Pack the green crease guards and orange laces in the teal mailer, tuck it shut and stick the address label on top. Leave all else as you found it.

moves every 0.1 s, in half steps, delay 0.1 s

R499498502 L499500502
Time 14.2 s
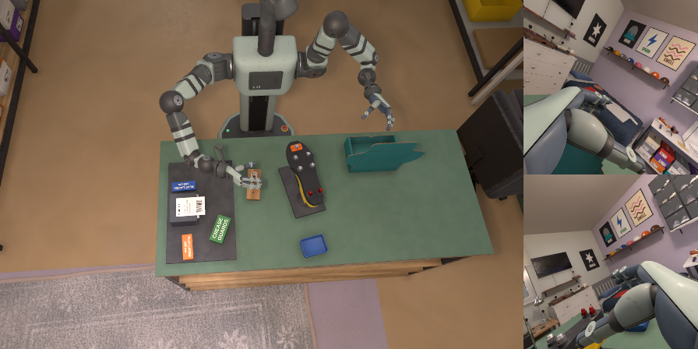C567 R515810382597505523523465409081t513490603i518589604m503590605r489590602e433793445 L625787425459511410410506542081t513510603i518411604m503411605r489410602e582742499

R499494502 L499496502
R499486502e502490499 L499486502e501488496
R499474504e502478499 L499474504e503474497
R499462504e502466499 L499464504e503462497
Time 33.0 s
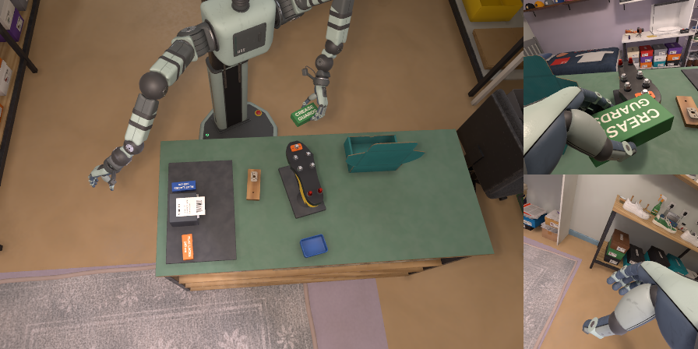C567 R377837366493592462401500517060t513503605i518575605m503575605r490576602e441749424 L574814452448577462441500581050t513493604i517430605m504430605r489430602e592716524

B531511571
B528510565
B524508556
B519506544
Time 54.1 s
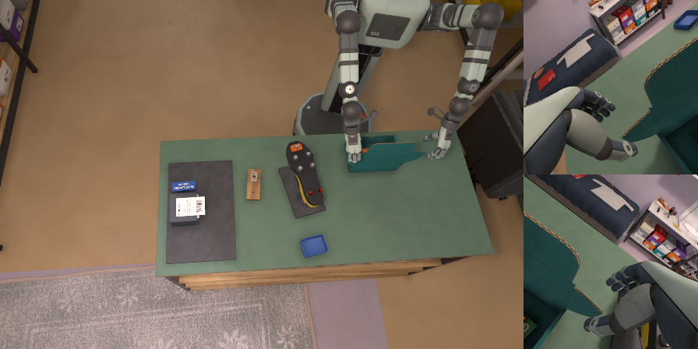C567 R611813408526595514502514401054t513505605i517572606m503572605r490573602e590733493 L684814414472595510488486598054t513494605i517427606m503427605r489427602e703718489

hold
hold
R504516499i500499500m500498500r500498500 L494512500t500499500m500502500r500502500
R508530500t500504500i500496500m500495500r500495500 L487524501t500496500i500503500m500505500r500505500
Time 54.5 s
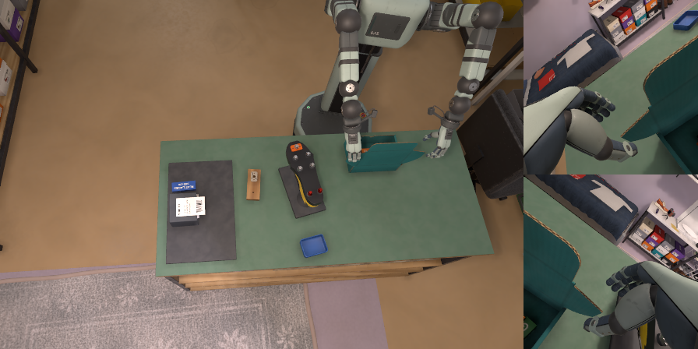C567 R611813408526596513502513401054t513505605i517572606m503572605r490573602e591734492 L684814414472595510488486598054t513494605i517427606m503427605r489427602e703718489

R508536500 L487532501
R506534502i500496500m500495500r500495500 L490530499t500496500i501503500m500505500r500505500
R505528503t500503500i500496500m500495500r500495500 L492526500t500496500i501504500m500505500r500505500
R503522503t500504500i500495500m500495500r500495500 L496518501t500496500i500504500m500505500r500505500
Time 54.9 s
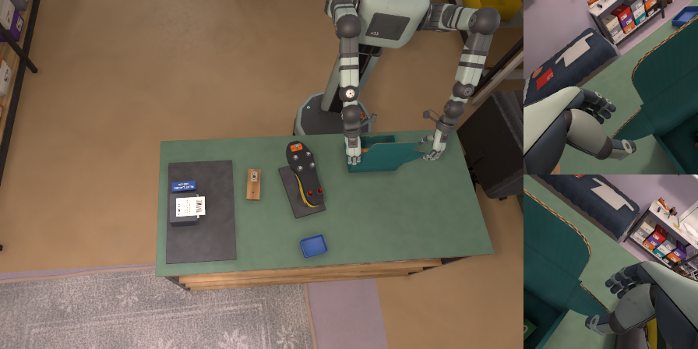C567 R613821408526596514502514401046t513509605i517568606m504567605r490567602e592738490 L682821414472595510488486598046t513490605i518431606m503433605r489432602e701722485

R501512502i500495500m500495500r500495500 L497510503t500496500i500505500m500505500r500505500
R499506504t500504500i500494500m500495500r500495500 L499504504t500496500i500505500m500505500r500505500
R499502504t500504500i500494500m500495500r500495500 L499502504t499496500i500506500m500505500r500505500
R499502504t500505500i500494500m500495500r500495500 L499502502t499495500i500506500m500506500r500505500
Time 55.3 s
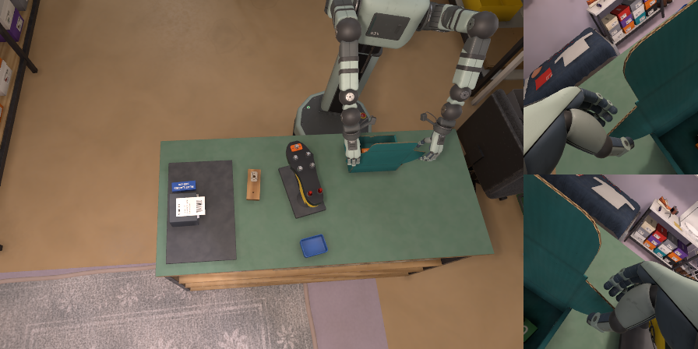C567 R614824408526596514502513401035t513513605i517561606m504560605r490561602e592740489 L681823414472595510488486598036t513485605i518436606m504439605r489438602e701723485

R499502502t500505500i500494500m500495500r500495500 L499502502t500495500i500507500m500506500r500505500
R499502502t500506500i501494500m500495500r500495500 L499502502t500495500i500507500m500506500r500505500
R501502502t500506500i501494500m500495500r500495500 L499502504t500495500i500507500m500506500r500505500
R501502504t500506500i500494500m500495500r500495500 L499502504t500494500i500507500m500506500r500505500
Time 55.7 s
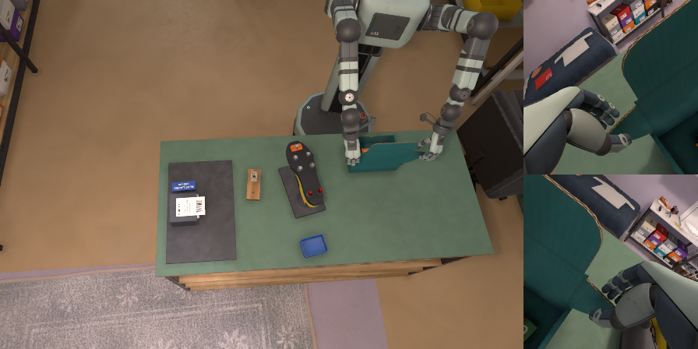C567 R614824408526596514502513401023t513519605i518554606m504554605r490555602e592740489 L681824413472595510488486598022t513480605i518445606m504446606r489445602e701723484

R499502504t500506500i500494500m500495500r500495500 L499502504t500494500i500507500m500506500r500505500
R499502504t500506500i500493500m500495500r500495500 L499502502t500494500i500507500m500506500r500506500
R499502502t500506500i500493500m500495500r500495500 Lt500494500i500507500m500506500r500506500
R499502504500504500500t500506500i500494500m500494500r500495500 L499500504500498500500t500494499i500507499m500506499r500506500
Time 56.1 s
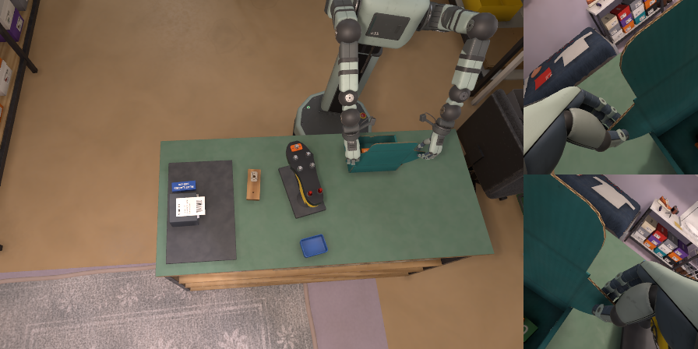C567 R614825408526596513502513401009t513526605i518547606m504548606r490549602e592741489 L681825414472595510488486598008t513473605i518453606m504453606r489451602e701724484

R498502508501516498500t500506500m500494500r500495500 L500500508500486500500t500494499r500506500
R498500514501528498500t500507499i500497499r500495500 L498500514500472500500t500494499m500501499
R497498518502536499500t500505498i500497499m500499499r500499499 L498498516499464502500t500494498i499504499m500502499r500506500
R499498518502536499500t501511496i499494498m500498498r500497499 L498498516501462502500t501487495i499507497m500504498r501503499
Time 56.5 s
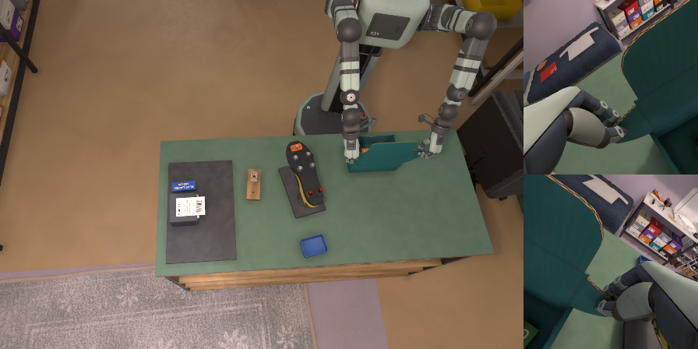C567 R614826409528595510488514402001t513529605i518542605m504544606r489545603e594737490 L681825415471595506475486596001t513470605i518458605m503456605r489456603e698722485

R500498515502536499500t502517493i499491496m500496497r501496498 L496500515501462502500t502482493i499510496m500506498r501505498
R502500515502538499500t502519492i499491496m500495497r501496498 L494500513501462502500i499508497m500505498r501506497
R504498516501538498500t503519493r501495498 L494500515501464502500t503481493r501506497
R504498516501536498500 L493500517501464502500
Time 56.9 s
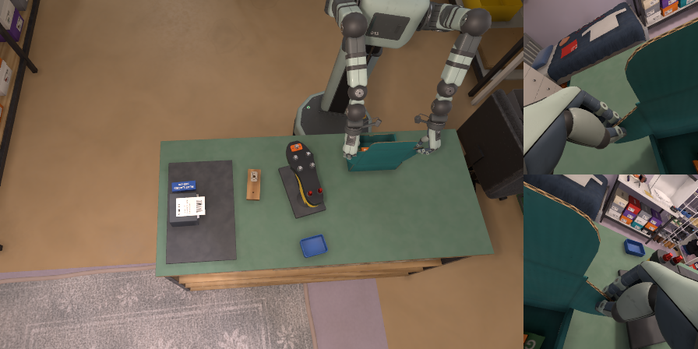C567 R614826412531595503462516409000t512531604i518540605m503544605r489546603e598734492 L681825417469595499450485585000t512470605i517460605m503458605r489456603e693721487

R506500516501536496500r500496498 L492500516501462504500
R507500519502538494500 L492500516500462506500t503482493e470506502
R509500519500538492500 L489502518498464508500
R509502521501536490500 L489502520497464512500
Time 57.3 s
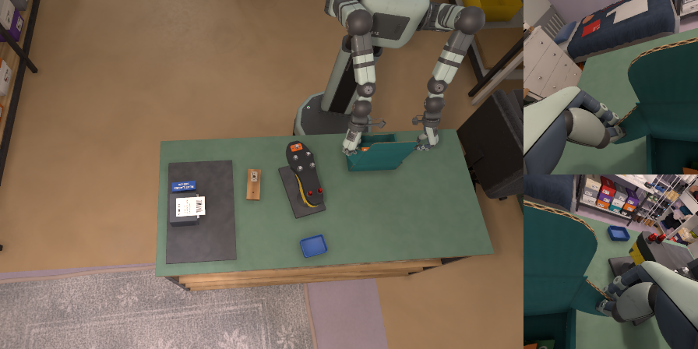C567 R615826414534594495439518423000t512531605i519541605m503543605r489545602e601733493 L679825420467594490429482568000t512470605i516460605m503458605r489457603e687721488

R511502522499534487500 L487504519496464514500r501503498
R513504520497534487500 L487504517494466513500
R513504520495534486500 L485504517493466513500
R517504521494534484500 L481506518493468513500r500501499
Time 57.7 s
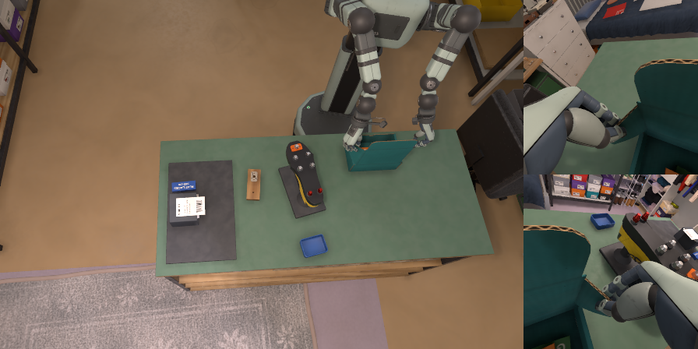C567 R616826418539591484423522440000t513531605i519541605m503543605r489544601e602732494 L677825423464591478416478549000t512470605i516459605m503458605r490458602e685721489

R519506522492532483500t503518493i498490496r501499500 L479508517488470513500
R521508522488530482500 L476508519485470517500
R523510521484528481500i497488495 L473510516481470516500t502482493m501503499r500499500
R528512520482526481500 L471512515480472513500
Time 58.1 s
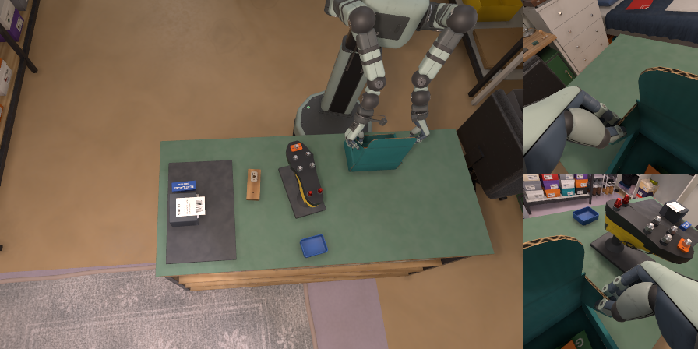C567 R619827421542584467413527458000t514531605i519543606m503543604r490543601e602732494 L673826426462584461409472530000t513470605i516458605m503458605r490459601e682722489

R526522528478514482500 L473522522476486512500
R519534538475502485500 L477534531470498511500e474532483
R513548545476498489500 L483546541471502507500e475550471
R505558545479500494500 L489556541477502500500t499482493i500511496e473568462
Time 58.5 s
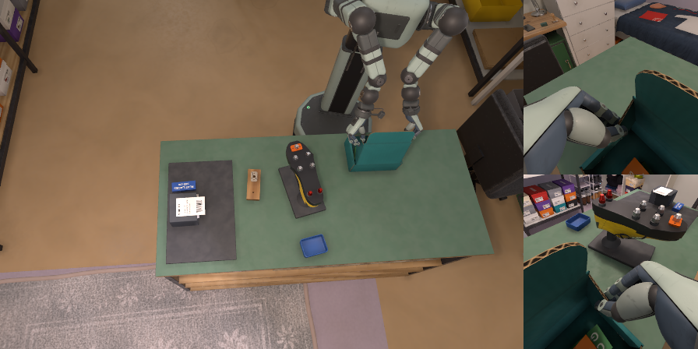C567 R622830427545572448412528461000t513531604i514544606m503544605r490543601e603734492 L670830432462572442408471526000t514470605i516457606m504457605r490458601e676728486

R500564537484502498500t501518494m501495499e509558473 L495562534482498497500e474584458
R496564530487504501500e496570468 L499560529487496494500e479586463
R497542520494502500500e492550477 L499538518e489558478
R499518510 L498514508
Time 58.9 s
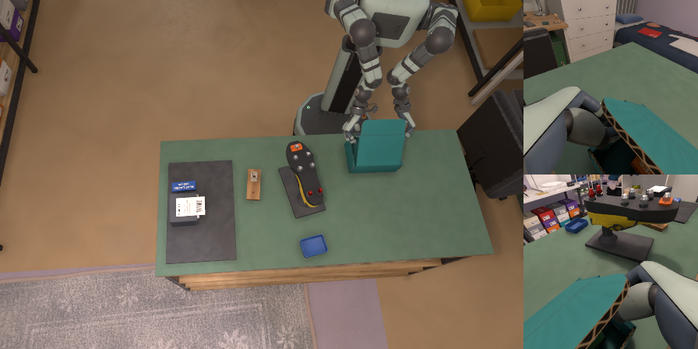C567 R621842434543566438411522461000t512531605i514543606m504543606r490543601e604745488 L670842439466566433406478526000t512469604i516457606m504457606r490458601e671743480

hold
hold
R503504505
Rt501512496i502490496m500497498 Lt502485494i501510496m500503498
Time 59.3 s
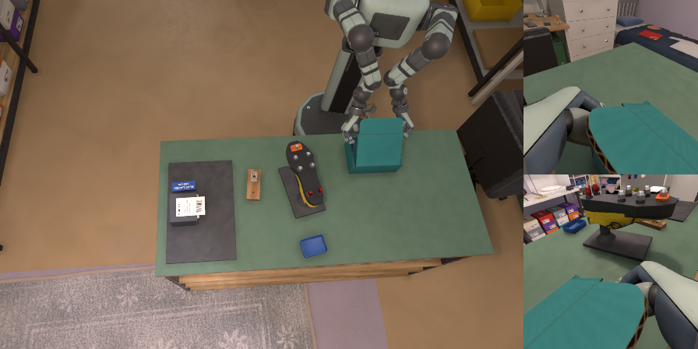C567 R621842434543565438410522461000t512531605i514543606m504543606r490543601e604745487 L670842439466566433406478526000t512469604i516457606m504457606r490458601e671744480

R502502507t500503499i501498499m500499499 Lt501488496i501508497m500502499
Rt500499500i499500500m500501500 Lt501490497i501507498r500499501
Ri499500500r500501500 Lt500490497i500505498m500501500
Rt500499500i499500500m500501500r500502500 Lt500491497
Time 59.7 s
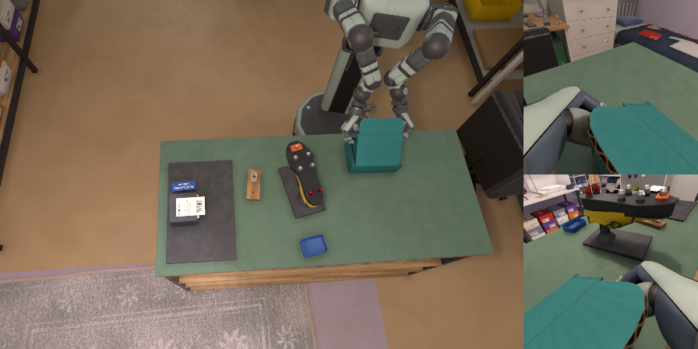C567 R621842434543566438411522461004t512529605i514546606m504545606r490543601e604745487 L670842439466566433406478526000t512470605i517457606m503458605r490457602e671744480

R501500504t500499500m500501500 Lt500491497m500500499
R500496508500498500500t500496500i499503500m500504500r500505500 Lt500492498i500504499
R498482522500492500500t500492500i501505498m500508500r500508500
R491470535500484500500t500491500i502514498m500507499r500508500 Lm500500501
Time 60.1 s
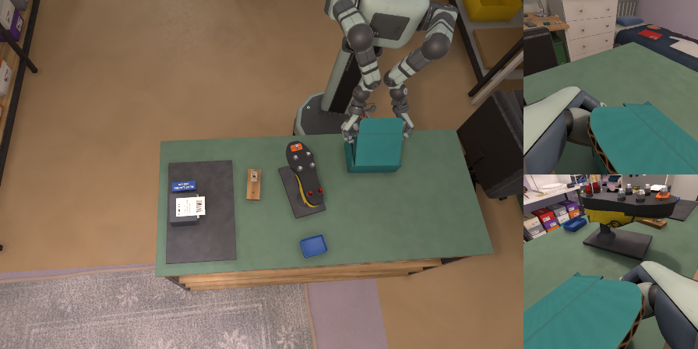C567 R621841436545566440412523459011t512526605i513549607m504549606r490548601e603743488 L670842439465566433406478526000t512470605i518457606m503457605r490457602e671743480

R471464538500472500500t500490499i503514495m500510499r500509501
R452468533500462500500t500494500i504515497m500509500r500510501 Lt500493498m500501500
R442474518499456502500t500498500i503505501 Lm500502499
R443476504497454503500t500501500i501499502m500503500
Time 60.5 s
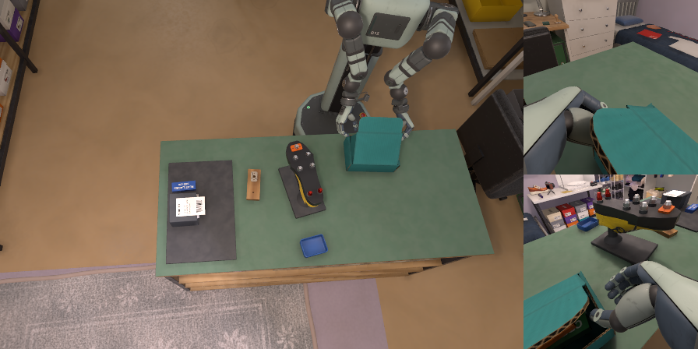C567 R613835443558566453425522438033t512517605i517565603m504559605r490559602e585733494 L670842439465566433406477527001t512470605i518457606m503456606r490457602e671743480

R461470498492452508500
R484462500486450513500i500497501
R502454501483450516500 L503500503
R512448501483448518500
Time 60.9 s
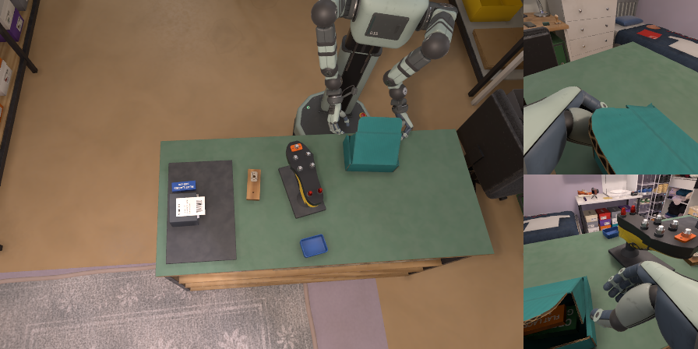C567 R608827443566568470450511414029t512518604i518561605m504560605r490561602e568730501 L670842439465566433406478527001t512470605i518457606m503456606r490457602e671743480

R514448502483448518500
R514450502483450518500
R516454502483450518500
R518460503485450519500
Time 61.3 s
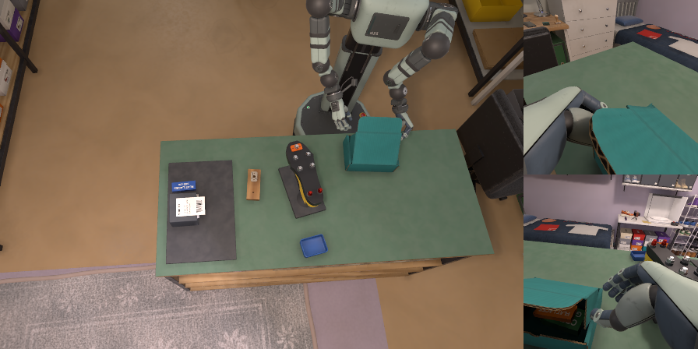C567 R611817444565575486484495401029t512518604i518560606m504560605r490561602e565725507 L670842439465566433406478527001t512470605i518457606m503457606r490457602e671743480

R522466504485450519500
R526472505485450519500
R537478510486458515500
R552482516489468511500
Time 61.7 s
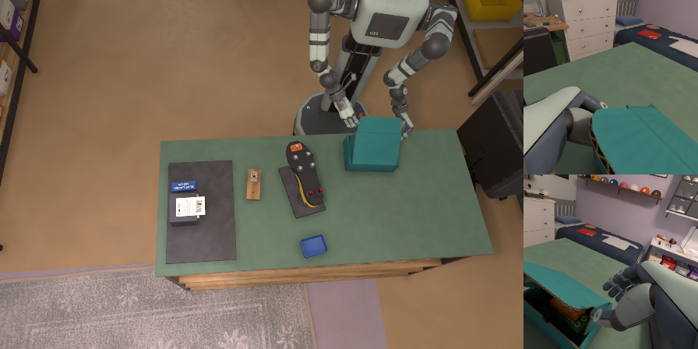C567 R616812445557582499520485403029t512518604i518560606m504560605r490561602e567723508 L670842439465566433406478527001t512470605i518457606m503457606r490457602e671743480

R569498520494480507500
R578516525
R570528525
R557528519
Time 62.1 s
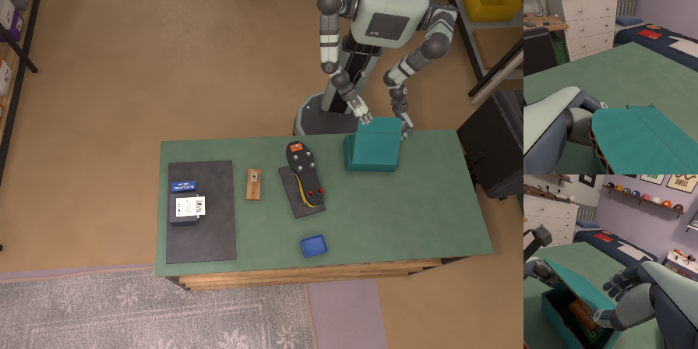C567 R630814449555584502529483406029t512518604i518560606m504560605r490561602e575723504 L670842439465566433406478527001t512470605i518457606m503457606r490457602e671743480

R534520513
hold
R501500502
hold
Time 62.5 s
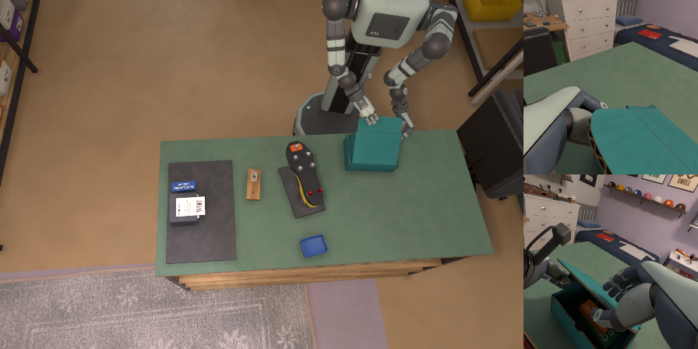C567 R635817450555583502529483406029t512518604i518560606m504560605r490561602e578724502 L670842439465566433406478527000t512470605i518457606m503457606r490457602e671743480

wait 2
R503498503
hold
R503498503
hold
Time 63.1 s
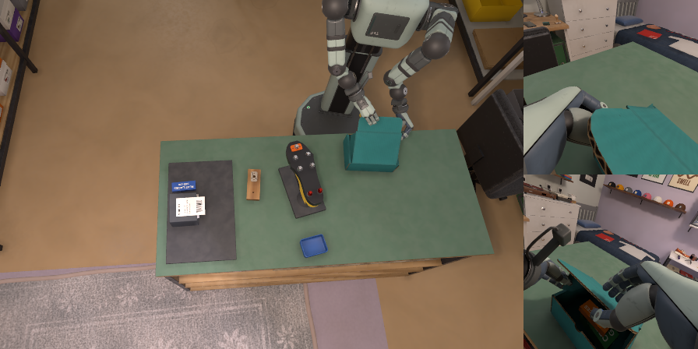C567 R635816450555583502529483406029t512518604i518560606m504560605r490561602e578724502 L670842439465566433406478527000t512470605i518458606m503457606r490457602e671743480

hold
R502500509500504500500 L501498504t500494498i500503499m500501500e507502496
R502502517500508500500 Lt500497499i500501500e510506492
R501504519498510499500 L501498504t500501500i500499500m500500499
R501504519498510499500 Lm500499500r500499500
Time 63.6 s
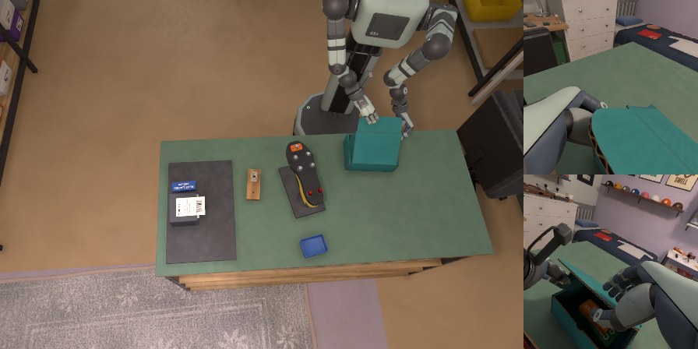C567 R635817452555583500525483405029t512518604i518560606m504560605r490561602e578723502 L670842439465566433406478527002t512471605i518457606m503456606r490457602e672744479

Lt500501500r500498500
R502500507 L501496504i500499500m500498500
L503484519498504499500t500502500i500497500m500497500r500497500e513494497
L507470535498512499500t500505500i500493500m500493500r500493500
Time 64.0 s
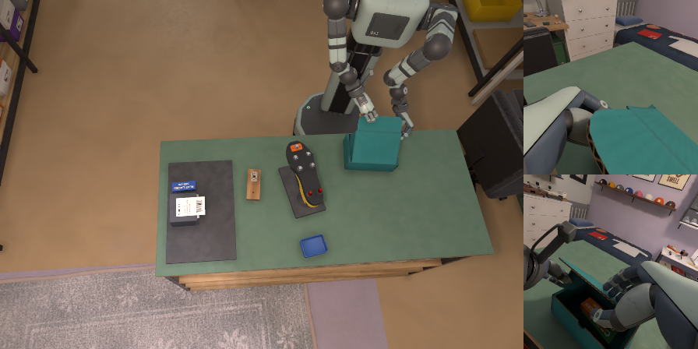C567 R635817454555583497522482404030t512518604i518560606m504560605r490561602e578723502 L670841440465566434406478527005t512472605i518456606m503455605r490455602e673743479

L525464540500524500500t500507500i500487501m500490500r500492500
L544466537500534500500t500509500i500487500m500489500r500492500
R501498502 L549480517500532500500t500508500i500490500m500490500r500491500
L544492497502526501500t500504499m500494500r500492500e596476488
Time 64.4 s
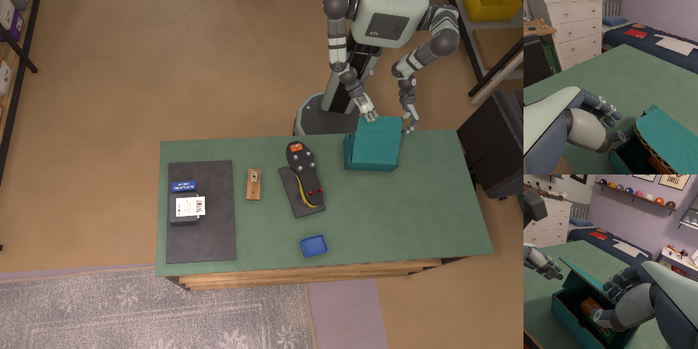C567 R635817454555583497522482404030t512518604i518560606m504561605r490561602e578723503 L676834447453566441413478544024t512480605i518444606m503444605r490446602e682736479

L541496486502524501500e615472495
L539496486502524501500t501499500e634470509
L536494481502522501500e643476522
L528490464504522501500t500499500e628480532
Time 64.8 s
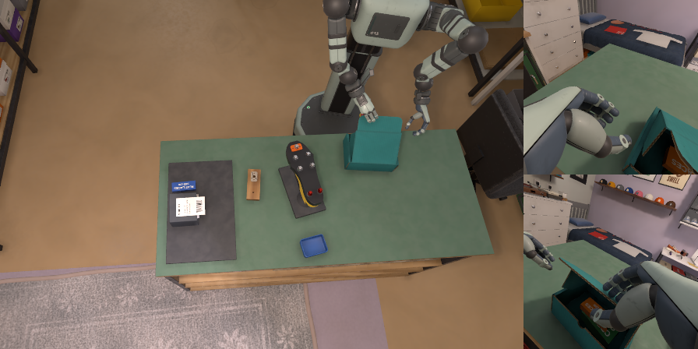C567 R635817454555583497522482404029t512518604i518560606m504560605r490561602e578723503 L684834444443566451422476558030t512482604i518440606m503440605r490439602e709731479

L520486447504522501500
L516484440506524502500
L516484424508528502500
L516484401510538503500
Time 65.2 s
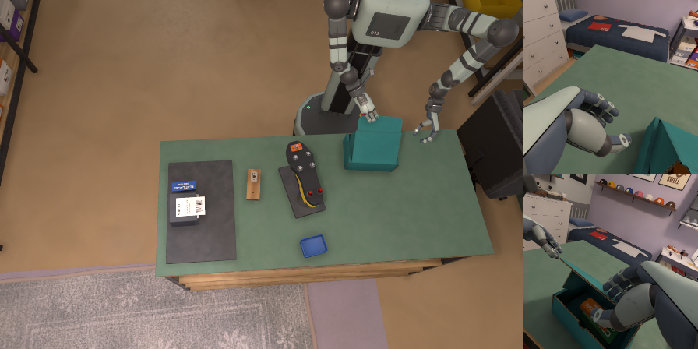C567 R636817454555583497522482404029t512518604i518560606m504560605r490561602e578723503 L688831432435566463433473569029t512481604i518440606m503440605r490439602e728730485

L499488396512548503500
L468498409514552504500
L431512434513552506500
L398526463511548505500
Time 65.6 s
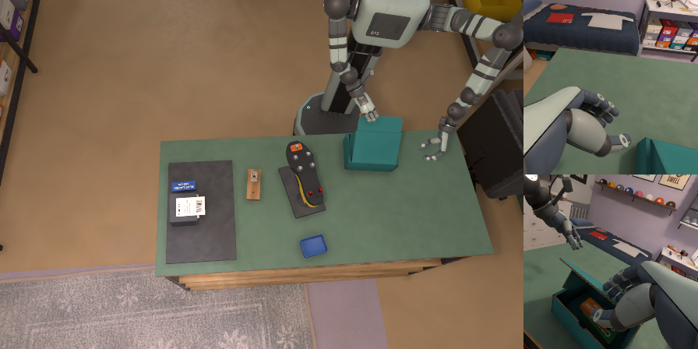C567 R636817454555583497522482404029t512518604i518560606m504560605r490561602e578723503 L685830412425566493460464585029t512481604i518440606m503440605r490439602e727738480

L384532486510544503500
L384534500510538503500
L393532507509534505500
Rm499499500 L405528506507530504500
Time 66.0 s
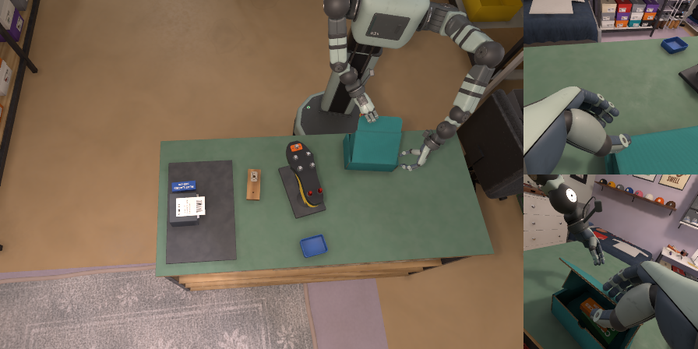C567 R635817454555583497522482404030t512518604i518560606m504561605r490561602e578723503 L662838410426563522489457589029t512481604i518440606m503440605r490439602e714750471

L420524506505524503500
L434520505506520502500
Rm500499500 L457512505504514501500
L481504503
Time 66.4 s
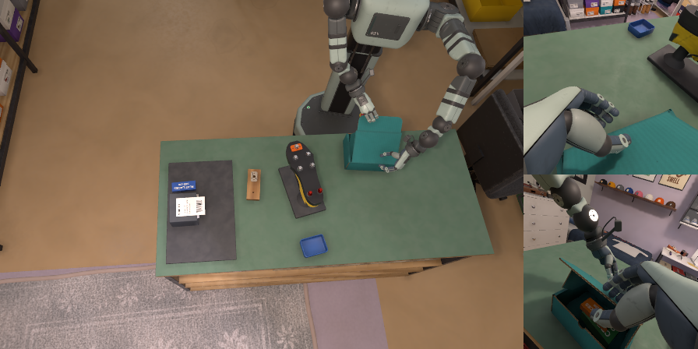C567 R635817454555583497522482404030t512518604i518560606m503560605r490561602e578723503 L646843412430560538506452588029t512481604i518440606m503440605r490439602e705758468

hold
hold
hold
hold
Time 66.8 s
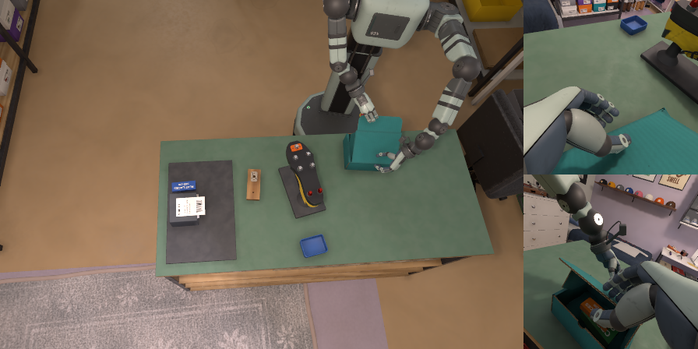C567 R635817454555583497522482404029t512518604i518560606m503560605r490561602e578723503 L645843412430560539507452588029t512481604i518440606m503440605r490439602e705759468

hold
Rm501499500 L501496502
L503496503
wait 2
R503502505
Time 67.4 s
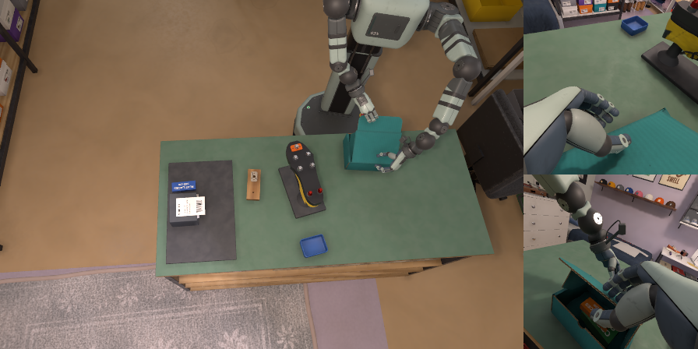C567 R635817454555583497522482404029t512518604i518560606m504560605r490561602e578723503 L645843412430560539507452588029t512481604i518440606m503440605r490439602e705758468

R510518517500502500500 L498504501
R517538531 L496510501500502500500
R523552537500502500500 L497512503
R530558535m499500500r499499500 L497510505
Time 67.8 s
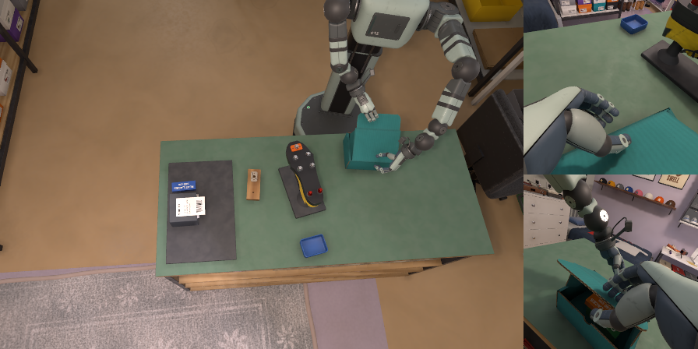C567 R639824459555583497521482404029t512518604i518560606m504560605r490561602e580728498 L645845412430560539508452587029t512481604i518440606m503440605r490439602e704760468

R533560532 L495512509
R532562529 L495514511
R529564524 L495514511498500499500
R526568517502500501500 L497514510496500501500
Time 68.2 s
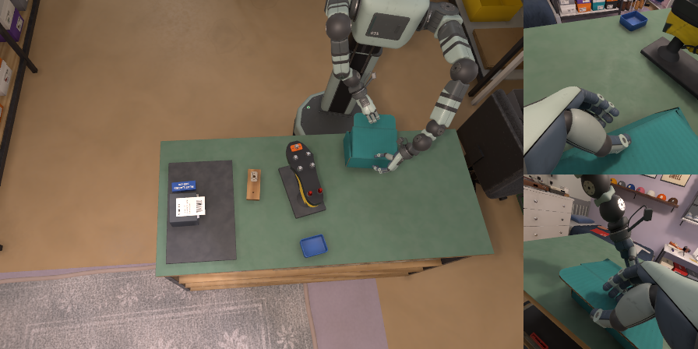C567 R645837464555583497521482404029t512518604i518560606m503560605r489561602e584741490 L644848413430560539508453588029t512481604i518440606m503440605r490439602e704762468

R521570514504500501500 L498510508490500499500
R515568512506500502500 L500504506488500499500
R508562508508500502500 L501498504492500500500
R502556507508500502500
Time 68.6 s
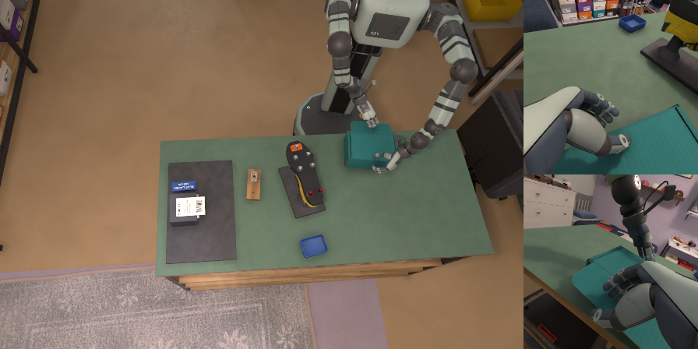C567 R649851466554584500521486403029t512518604i518560606m503560605r490559602e588754485 L643849414430563535508459591030t513482604i518440606m503440605r490439602e704761468

R499560518496500499500r500501500 L500500500504500501500
R496556530481500495500 L499500498510500501500
R494534521465500491500r499503501 L499494498513500499500
R495510505454500488500e476636512 L499488498511500499500
